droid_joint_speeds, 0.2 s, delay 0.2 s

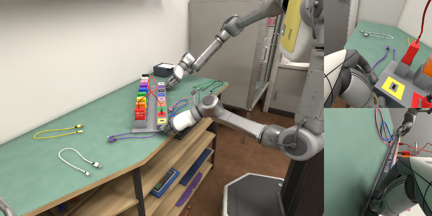R joints 44 56 -87 69 6 31 -10, 684 -289 847, 73 22 -65, -29 96 0, 0, tips 17 40 134, 17 62 136, 7 47 80, -11 44 71. L joints -1 13 -38 96 -46 -59 136, 574 152 842, 68 -36 -64, -46 -89 0, 18, tips 16 -27 122, 17 -75 124, 7 -47 81, -11 -43 72. Torso joints 846. Base. Camera 341 917 1373, 27 -84 -48, -96 -28 -4

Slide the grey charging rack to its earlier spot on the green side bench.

[0.00, -0.01, 0.01, -0.03, 0.03, -0.03, 0.03, 1.00, 0.000, 0.000, 0.000, 0.000, 0.000, 0.000, 0.000, 0.000, 0.000, 0.000, 0.000, 0.000, 0.10, 0.00, 0.02, -0.09, 0.10, 0.06, -0.05, 0.94, 0.000, -0.012, -0.003, -0.001, 0.012, -0.006, 0.000, 0.000, -0.005, 0.000, 0.000, 0.000, 0.000, -0.002, 0.000, 0.00]
